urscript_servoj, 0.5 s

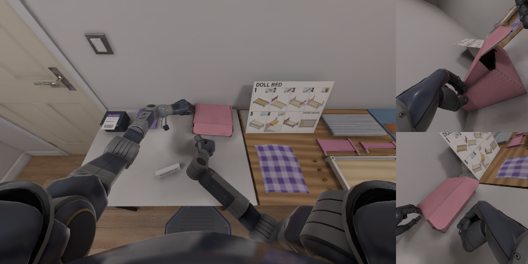R joints -44 2 -4 91 -51 -71 149, 471 -15 862, 71 41 -57, 35 -91 -21, 0, tips 21 44 80, 18 48 125, 6 44 74, -10 40 66, -22 39 60. L joints 9 53 -37 16 118 -61 -126, 669 40 861, 41 -50 -76, -12 80 -59, 8, tips 15 -35 125, 24 -59 126, 6 -58 126, -10 -40 66, -22 -39 59. Torso joints 639. Base. Head 0 56. Camera 102 1 1488, 56 0 -83, 0 -100 0
servoj([-0.7682, 0.0303, -0.0660, 1.5867, -0.8830, -1.2325, 2.6051]) # right
rq_move(255) # right
set_thumb([0.021, 0.044, 0.080]) # right
set_index([0.018, 0.048, 0.125]) # right
set_middle([0.006, 0.044, 0.074]) # right
set_ring([-0.010, 0.040, 0.066]) # right
set_little([-0.022, 0.039, 0.060]) # right
servoj([0.1532, 0.9184, -0.6451, 0.2724, 2.0609, -1.0603, -2.1963]) # left
rq_move(233) # left
set_thumb([0.015, -0.035, 0.125]) # left
set_index([0.024, -0.059, 0.126]) # left
set_middle([0.006, -0.058, 0.126]) # left
set_ring([-0.010, -0.040, 0.066]) # left
set_little([-0.022, -0.039, 0.059]) # left
set_torso([0.639])
set_base([0.000, 0.000, 0.0000])
set_head([-0.0003, 0.9781])

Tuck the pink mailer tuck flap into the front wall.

servoj([-0.7692, 0.0559, -0.0715, 1.6287, -0.8528, -1.2530, 2.5286]) # right
set_thumb([0.021, 0.044, 0.081]) # right
set_index([0.017, 0.048, 0.124]) # right
set_middle([0.006, 0.043, 0.075]) # right
servoj([0.1403, 0.9212, -0.6437, 0.2480, 2.0596, -1.0544, -2.2097]) # left
rq_move(235) # left
set_index([0.023, -0.056, 0.125]) # left
set_little([-0.021, -0.040, 0.059]) # left
set_base([0.000, 0.000, 0.0002])
